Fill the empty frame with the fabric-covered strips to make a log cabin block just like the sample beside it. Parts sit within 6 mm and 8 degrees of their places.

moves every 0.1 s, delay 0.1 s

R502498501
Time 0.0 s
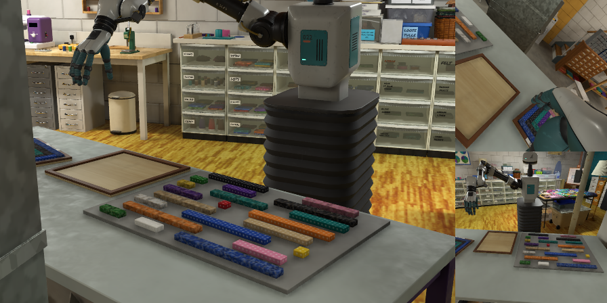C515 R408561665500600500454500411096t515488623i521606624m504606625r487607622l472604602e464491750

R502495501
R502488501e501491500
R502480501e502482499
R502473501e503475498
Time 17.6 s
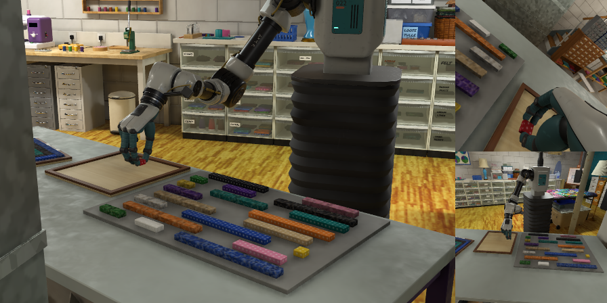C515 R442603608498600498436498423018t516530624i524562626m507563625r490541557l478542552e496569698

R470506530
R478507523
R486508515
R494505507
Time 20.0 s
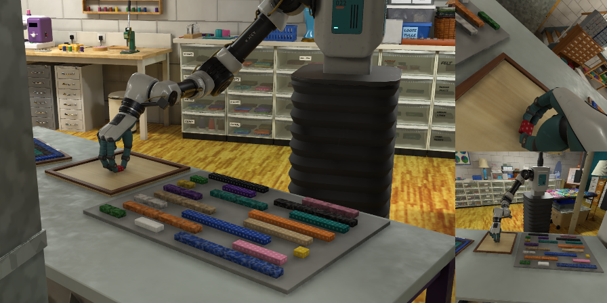C515 R428613620498600499436498423020t515528625i524563626m507563626r490541557l478542552e492565705

hold
Rt500499500i500505500r500500502l500499501
Ri500502500r500500503
Rr500499503l501498503
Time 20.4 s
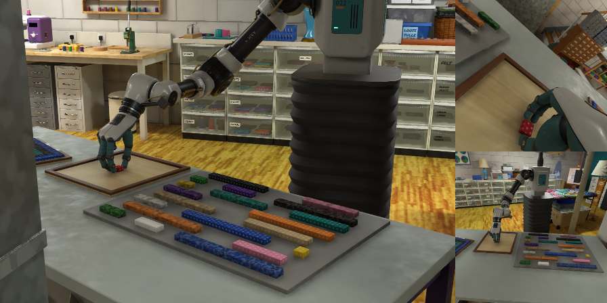C515 R429613620498600499436498423027t515526625i524568626m507568625r490541558l478541553e492565705

R501495501i500499500r500500502l500499503
R501489501i500499499r500500502
R503484496500502500500r500500502l500500502
R506481489500503500500r500500502
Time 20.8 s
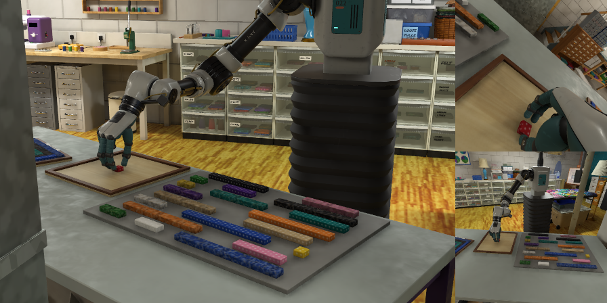C515 R429610620498600499435498424026t515526625i524567625m507568625r490541562l478540556e491565705

R512481477500506500500r500500502l501500502
R516484466500509500500r500500502
R520489456500511500500r500500502l500500502
R523493450500512500500r500500502
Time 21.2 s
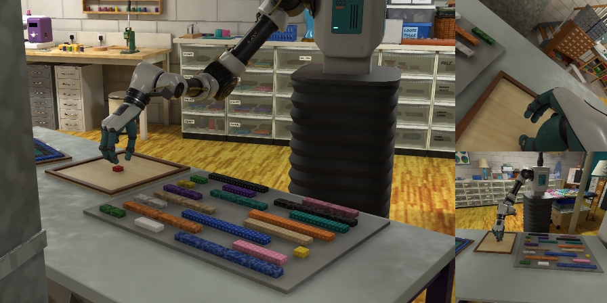C515 R434604607498600499427498432027t515526625i524567625m507568625r490541564l478540558e498569690

R525496447499514500500l500500501
R525499447499514500500r500499501
R524500450500513500500
R522500456500511501500
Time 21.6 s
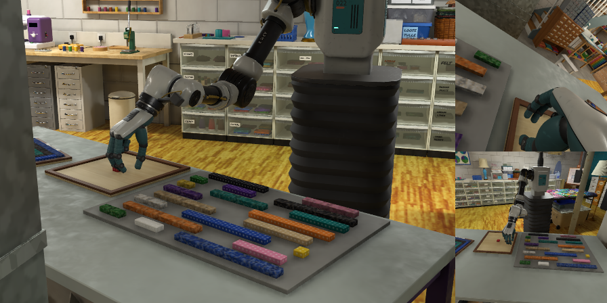C515 R444604584499600499415499448027t515526625i524567625m507568625r490540566l478540559e511567664

R517499466500509501500l501499501
R513500476500507500500
R507499487
R504499496
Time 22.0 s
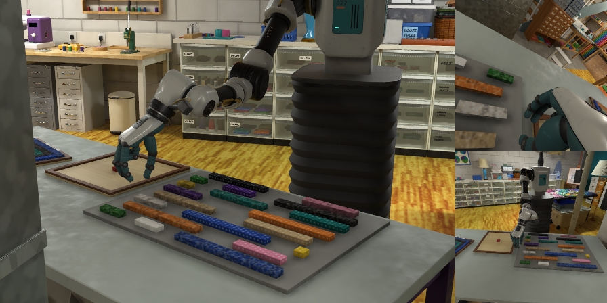C515 R450604573499600500410499456027t515526625i524567625m507568625r490540566l479539560e517560652

R502498500499500501500
hold
hold
B502502504
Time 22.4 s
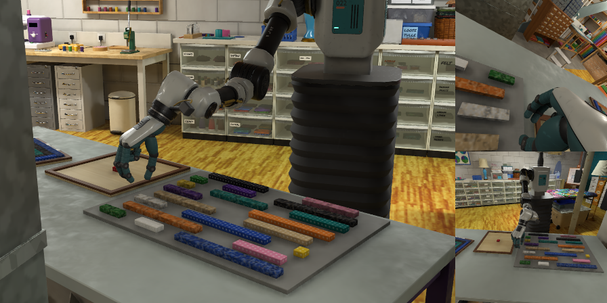C515 R450604573498600499410498457027t515526625i524567625m507568625r490540566l479539560e517561652

B507506515
B515513531
B522520547
B528526558
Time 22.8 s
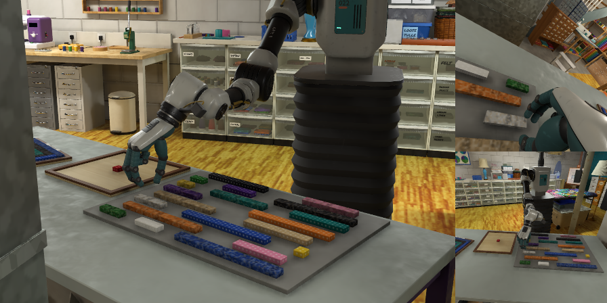C515 R463604556498600498414497449027t515526625i524567625m507568625r490540566l479539560e524561639

B532530567
B534532572
B533532573
B531530569
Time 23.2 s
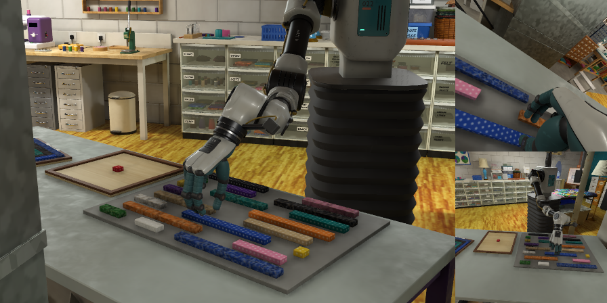C515 R498605520498600499424498435027t515526625i524567625m507568625r490540566l479539560e540561617

B528526561
B522521549
B515514534
B508507517
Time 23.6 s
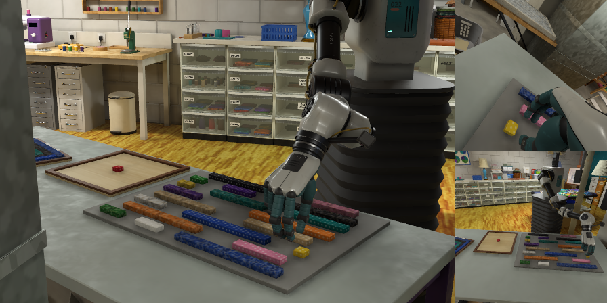C515 R537605492498600498436498423027t515526625i524567625m507568625r490540566l479539560e565561593

hold
hold
hold
hold
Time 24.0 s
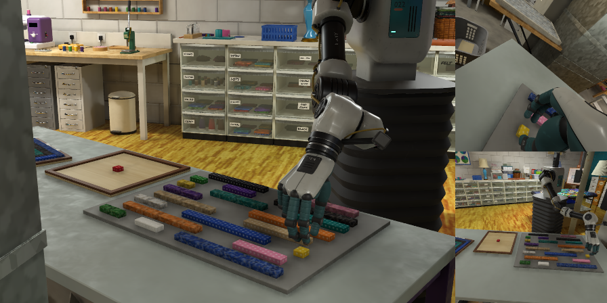C515 R538604492499600498437498422027t515526625i524567625m507568625r490540566l479539560e565561592

hold
hold
hold
hold
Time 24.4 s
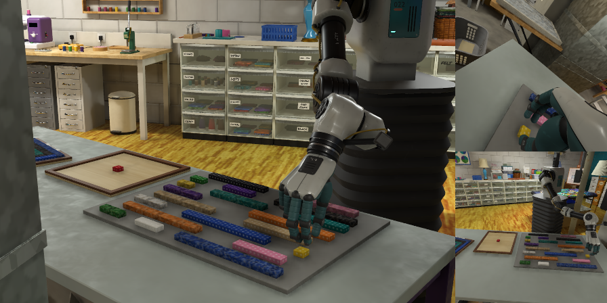C515 R539604491498600498437498422027t515526625i524567625m507568625r490540566l479539560e566561591

R495503504500501500500
R491509505
R492513504500501500500
R497511502
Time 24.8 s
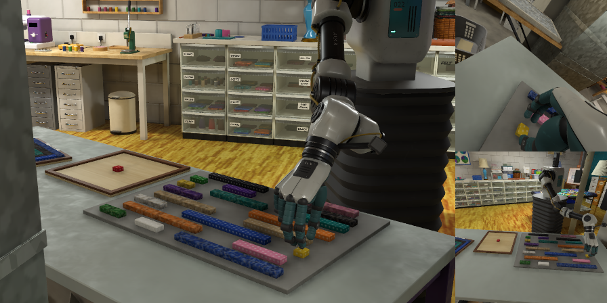C515 R536608492499600498436498423027t515526625i524567625m507568625r490540566l479539560e565561592

R501509501
R502506501
R501502502
hold
